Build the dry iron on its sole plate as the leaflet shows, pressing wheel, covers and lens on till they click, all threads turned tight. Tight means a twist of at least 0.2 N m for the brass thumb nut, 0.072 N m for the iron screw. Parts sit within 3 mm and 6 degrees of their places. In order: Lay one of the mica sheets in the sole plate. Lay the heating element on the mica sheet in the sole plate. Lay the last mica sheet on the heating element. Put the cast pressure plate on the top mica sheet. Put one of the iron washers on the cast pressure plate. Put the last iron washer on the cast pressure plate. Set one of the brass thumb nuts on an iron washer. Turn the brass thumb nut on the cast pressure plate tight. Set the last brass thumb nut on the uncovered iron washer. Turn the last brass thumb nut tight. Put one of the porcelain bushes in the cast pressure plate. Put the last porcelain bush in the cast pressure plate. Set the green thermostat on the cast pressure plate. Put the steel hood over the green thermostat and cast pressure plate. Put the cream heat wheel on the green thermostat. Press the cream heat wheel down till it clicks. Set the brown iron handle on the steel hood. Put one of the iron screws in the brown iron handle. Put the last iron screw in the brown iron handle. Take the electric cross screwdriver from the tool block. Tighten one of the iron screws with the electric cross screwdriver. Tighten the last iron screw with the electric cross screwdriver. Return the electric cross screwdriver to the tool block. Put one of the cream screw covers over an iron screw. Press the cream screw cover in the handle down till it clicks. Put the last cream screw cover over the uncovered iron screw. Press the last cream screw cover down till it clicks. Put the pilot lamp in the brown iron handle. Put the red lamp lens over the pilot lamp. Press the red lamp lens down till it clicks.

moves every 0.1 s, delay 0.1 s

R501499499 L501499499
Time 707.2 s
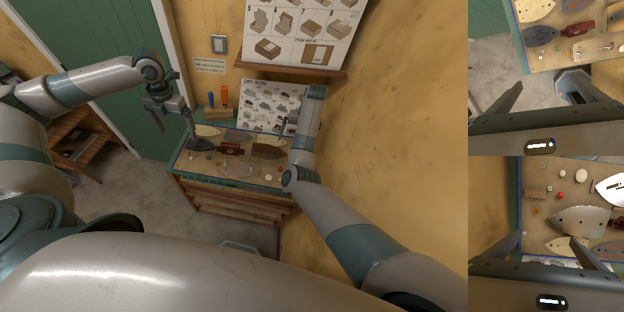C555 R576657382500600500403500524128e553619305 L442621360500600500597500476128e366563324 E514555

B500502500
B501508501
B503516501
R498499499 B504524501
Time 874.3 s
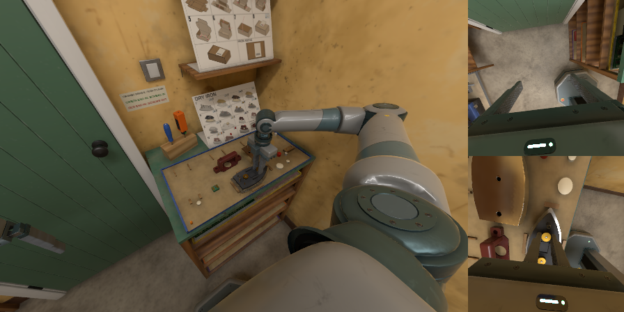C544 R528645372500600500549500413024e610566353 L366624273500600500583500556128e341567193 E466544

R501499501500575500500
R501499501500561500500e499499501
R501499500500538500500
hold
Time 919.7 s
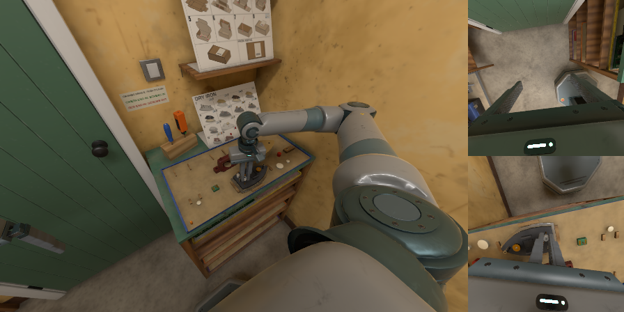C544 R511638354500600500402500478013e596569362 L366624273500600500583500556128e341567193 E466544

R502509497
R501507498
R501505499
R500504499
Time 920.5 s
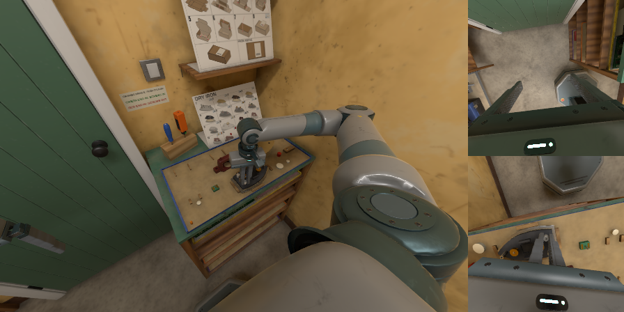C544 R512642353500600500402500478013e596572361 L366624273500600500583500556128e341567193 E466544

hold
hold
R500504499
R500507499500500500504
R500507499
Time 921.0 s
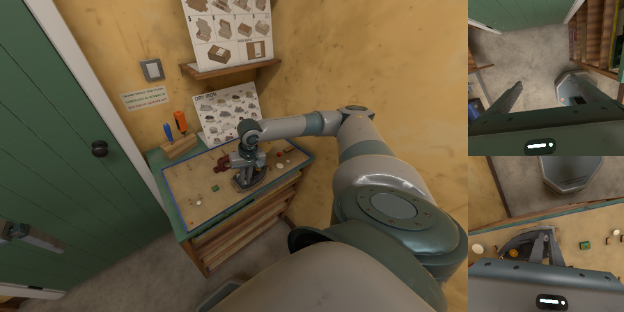C544 R512643353500600500402500478013e596572361 L366624273500600500583500556128e341567193 E466544

hold
hold
hold
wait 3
R501487499
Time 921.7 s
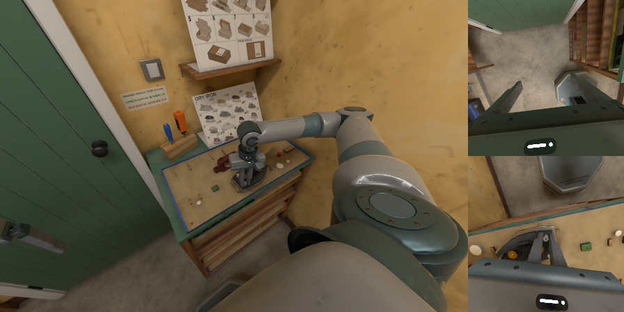C544 R512645353500600500402500478017e596573361 L366624273500600500583500556128e341567193 E466544

R499476499500497500503
R491472499500484500500
R481476498500468500500e479492512
R472486497500453500500e468494516
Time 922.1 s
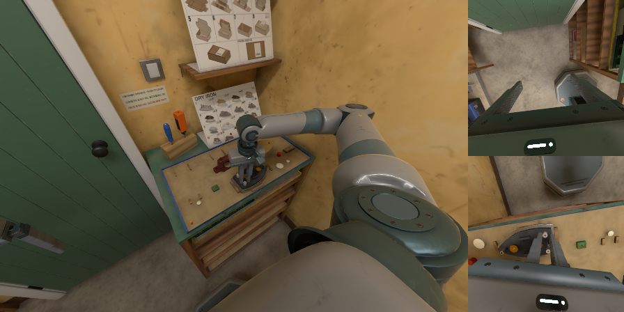C544 R510638353500600500405500469020e595571362 L366624273500600500583500556128e341567193 E466544

R467493498500444500500
R465498498500440500500
R464499497500438500500
R464499497501438500500
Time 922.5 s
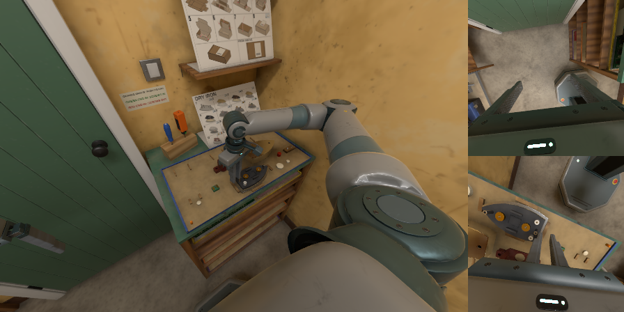C544 R499636352500600500441500419020e585569367 L366624273500600500583500556128e341567193 E466544

R464499497501438500500
R463499498500438501500
R464499498500439501500e461499508
R469503498500446501500e466499506
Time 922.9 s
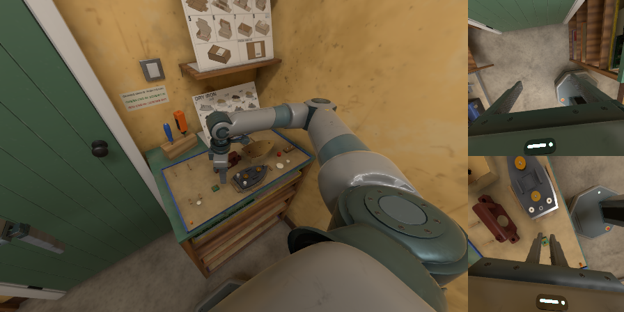C544 R487636352500600500509500400020e571570371 L366624273500600500583500556128e341567193 E466544

R475508498501456500500
R485513498500472500500
R493514498
R499511499500495501500
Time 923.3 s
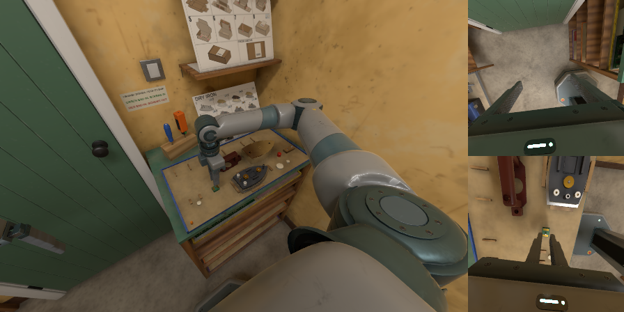C544 R479639351501600500553499415020e561571372 L366624273500600500583500556128e341567193 E466544

hold
hold
hold
hold
R501508500
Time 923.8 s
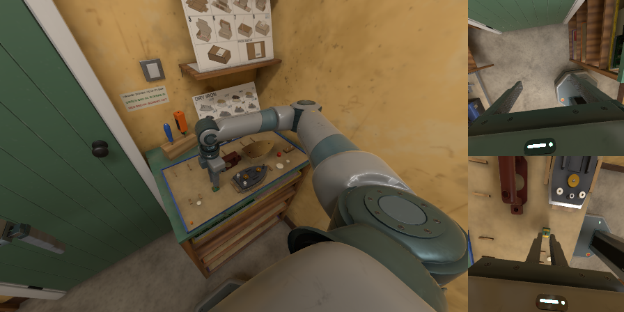C544 R479641351500600500555500417020e561573372 L366624273500600500583500556128e341567193 E466544

R501516500
R502521500
R501519500
R501513499
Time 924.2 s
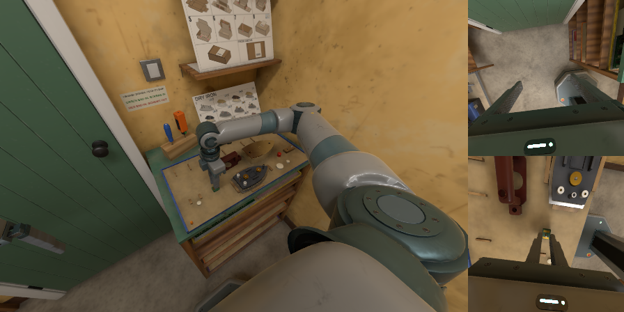C544 R479645351500600500555500416020e561575372 L366624273500600500583500556128e341567193 E466544

R501507499500500500487
R501502499
R501499499
R501499499500500500497
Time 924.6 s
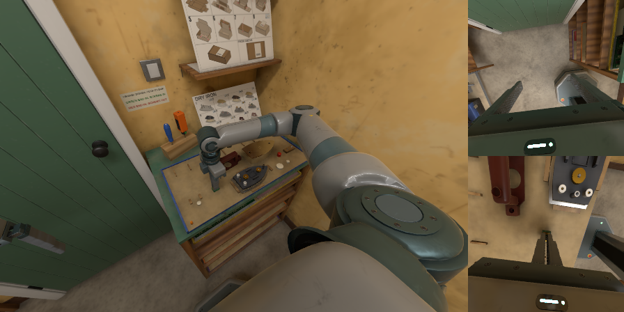C544 R479649351500600500555500416005e561577371 L366624273500600500583500556128e341567193 E466544

hold
hold
R501487500500500500508
R502474500
R506459502
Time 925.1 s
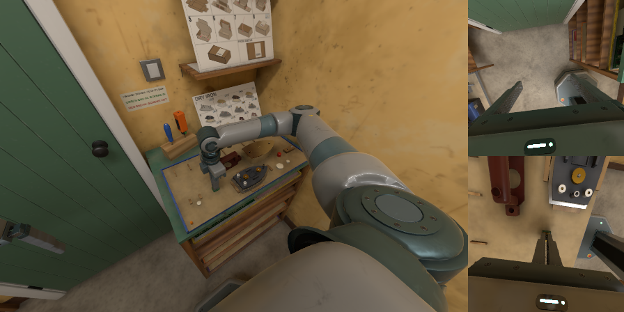C544 R479648351500600500555500416005e561576371 L366624273500600500583500556128e341567193 E466544

R515453505
R532461511
R549474517e551478492
R563487522
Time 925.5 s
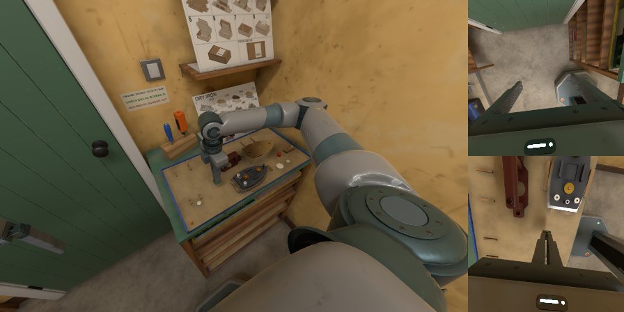C544 R483635353500600500555500416005e566569372 L366624273500600500583500556128e341567193 E466544

R571494525
R573498525
R570500524
R557505519
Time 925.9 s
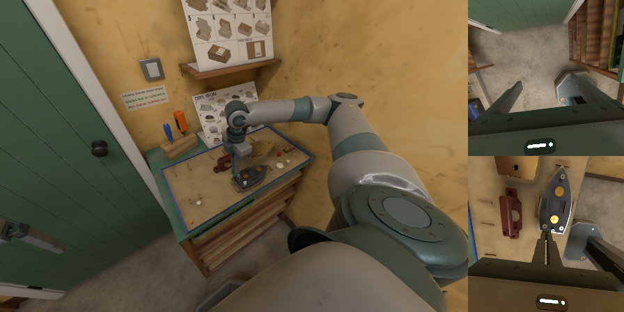C544 R504631361500600500555500416005e589564365 L366623273500600500583500556128e341567193 E466544

R542509514
R524513508
R511513504
R504510501
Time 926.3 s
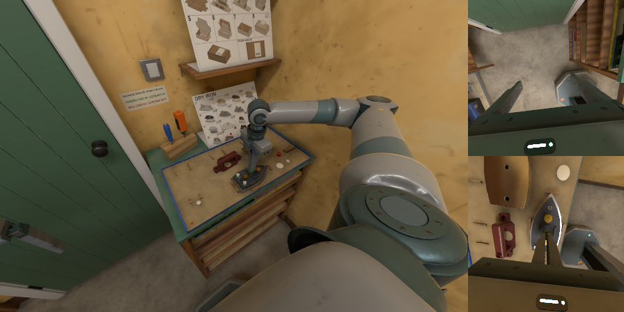C544 R520634367500600500555500416005e604563357 L366623274500600500583500556128e341567193 E466544

hold
hold
hold
hold
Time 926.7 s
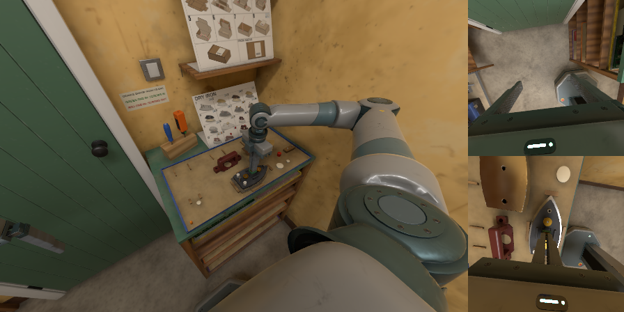C544 R521636367500600500555500416005e605564357 L366624273500600500583500556128e341567193 E466544

hold
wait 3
R500504499
R500509499
R501511499
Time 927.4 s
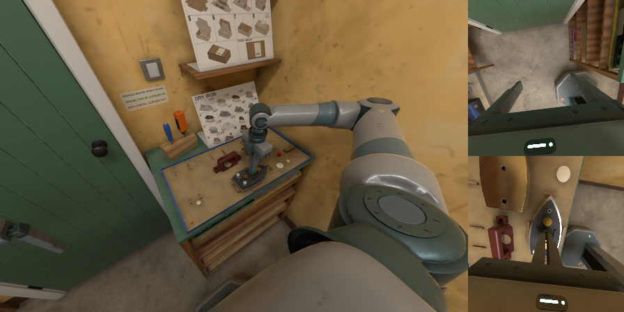C544 R521637367500600500555500416005e605564357 L366624273500600500583500556128e341567193 E466544

R501509500
R501506500
R500504499
R500503499
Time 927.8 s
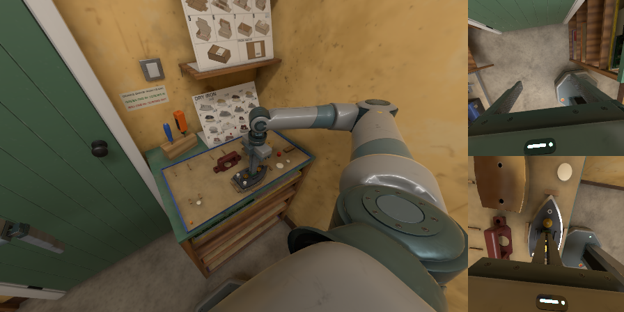C544 R521640367500600500555500416005e605565357 L366624273500600500583500556128e341567193 E466544

R500502499
R501502499
R501503499
hold
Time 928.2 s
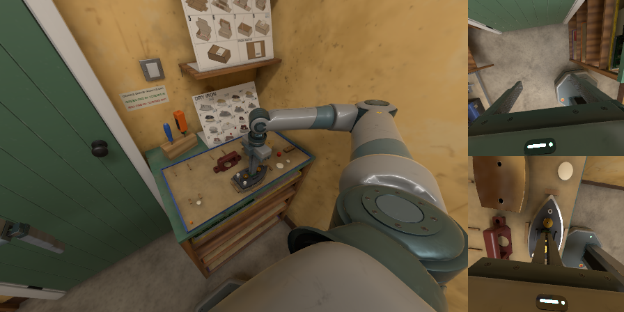C544 R521641367500600500555500416005e605565357 L366624273500600500583500556128e341567193 E466544

hold
hold
R501500498500500500510
R501500498500500500508
hold
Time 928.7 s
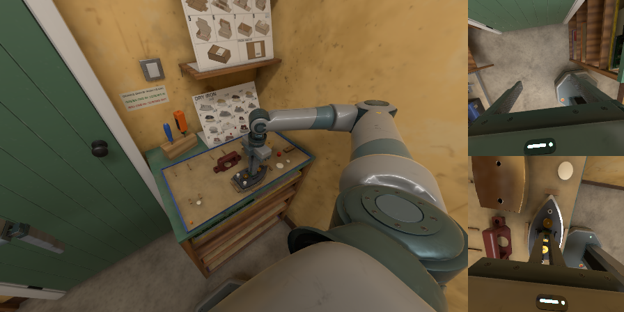C544 R521642367500600500555500416015e605566357 L366624273500600500583500556128e341567193 E466544

hold
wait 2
R501490502500500500540
R502483508500500500540
R507482526500500500540
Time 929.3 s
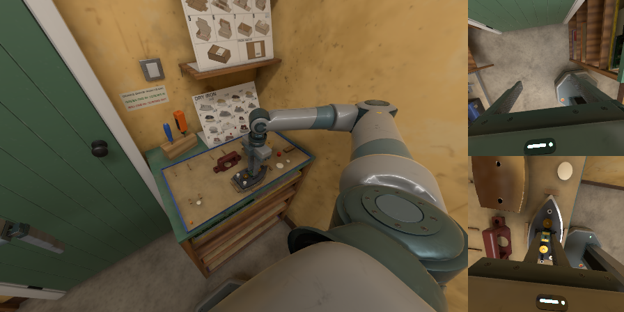C544 R521641367500600500555500416040e605565356 L366624273500600500583500556128e341567193 E466544

R512487546500500500540e502490500
R516492562500500500540
R518494569500500500535
R518495570501500500500
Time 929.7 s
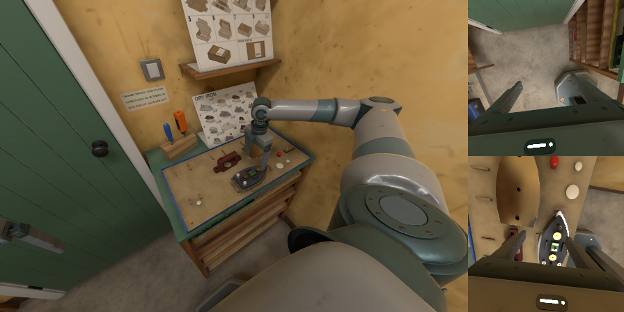C544 R525637383500600499555499416120e606563356 L366624274500600500583500556128e341567193 E466544

R517496567
R515497557
R512500545
R508504528
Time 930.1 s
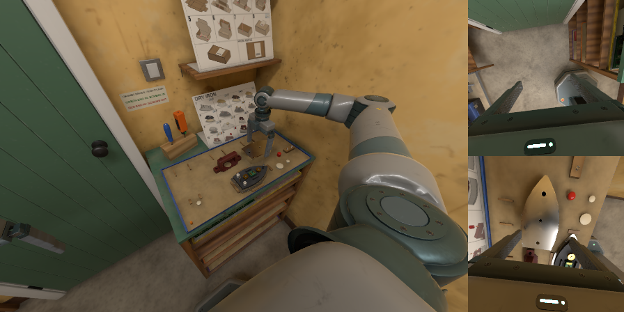C544 R530636404500600499555499416127e603563358 L366624273500600500583500556128e341567193 E466544

R504507514
R502506505
hold
R500501499
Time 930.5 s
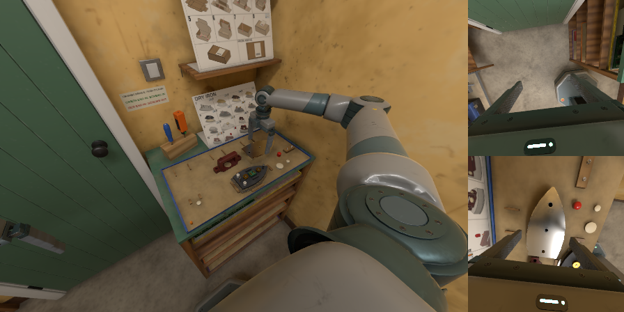C544 R532638409500600500555500416127e601564359 L366624273500600500583500556128e341567193 E466544

hold
hold
hold
R500507499500500500496
R500515499
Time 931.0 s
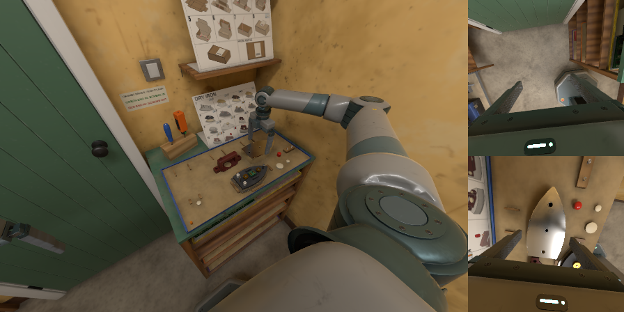C544 R532638409500600500555500416127e601564359 L366624273500600500583500556128e341567193 E466544

R500522499
R500523499
R500520499
R500517499
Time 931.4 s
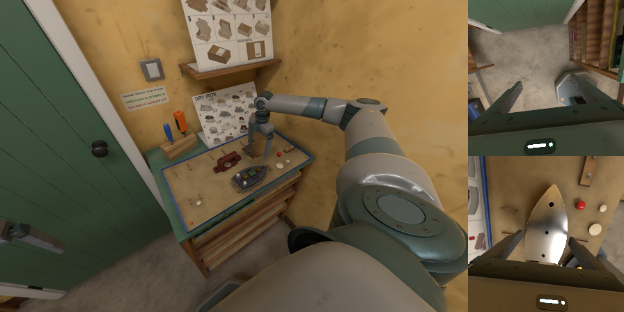C544 R532645409500600500555500416123e600566359 L366624273500600500583500556128e341567193 E466544

R500511499
R500506499500500500481
hold
hold
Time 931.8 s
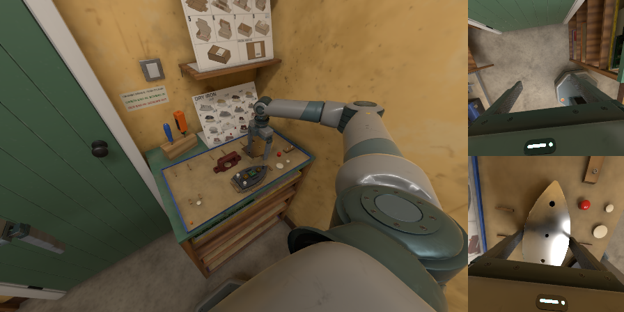C544 R532649409500600500555500416109e600568360 L366624273500600500583500556128e341567193 E466544

hold
R501487499500500500493
R500473499500500500504
R499454499e503483500
